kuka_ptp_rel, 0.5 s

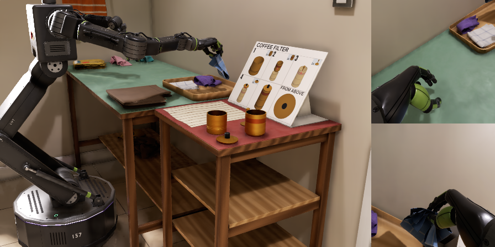R joints 69 44 -72 76 4 -34 75, 747 -289 968, 66 -2 -75, 75 -4 66, 0, tips 16 40 123, 25 55 126, 6 55 125, -10 43 56, -22 42 51. L joints 84 62 -89 114 65 -63 62, 487 219 900, -13 -17 -98, -99 -1 14, 39, tips 15 -20 124, 24 -73 126, 6 -74 125, -10 -40 66, -21 -39 59. Torso joints 379. Base. Camera -236 -1905 1243, 42 85 -31, 89 -45 -1

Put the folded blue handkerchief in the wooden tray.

R: PTP_REL {A1 0.02, A2 -0.56, A3 -0.15, A4 -1.58, A5 0.19, A6 1.00, A7 -0.09}
L: PTP_REL {A1 -0.04, A2 -0.87, A3 -0.09, A4 -0.98, A5 0.11, A6 -0.10, A7 -0.16}
L: GRIP(39.3)
SET_base({forward -0.4, left 0.0, turn_left 0.00})
